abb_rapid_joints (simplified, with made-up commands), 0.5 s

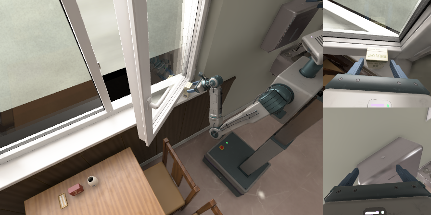R joints 57 125 129 101 -74 -110, 323 -467 1555, 85 -29 -44, -45 -82 -34, 110. L joints 17 18 135 3 -109 -156, 536 336 1110, 68 23 -69, 34 -94 2, 76. Torso joints 823. Camera -18 1076 2074, 46 -38 -80, -63 -78 2
T_ROB_R: MoveAbsJ [57.0,125.0,128.8,100.8,-74.3,-109.5], v10, fine, tool0;
T_ROB_R: g_MoveTo 110.0;
T_ROB_L: MoveAbsJ [17.3,17.7,135.3,2.8,-108.8,-156.0], v10, fine, tool0;
T_ROB_L: g_MoveTo 76.0;
Set_torso [822.5];

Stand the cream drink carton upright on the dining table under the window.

T_ROB_R: MoveAbsJ [57.2,124.7,128.7,100.7,-74.5,-109.6], v10, fine, tool0;
T_ROB_L: MoveAbsJ [16.1,16.2,130.8,-0.5,-103.9,-157.6], v80, fine, tool0;
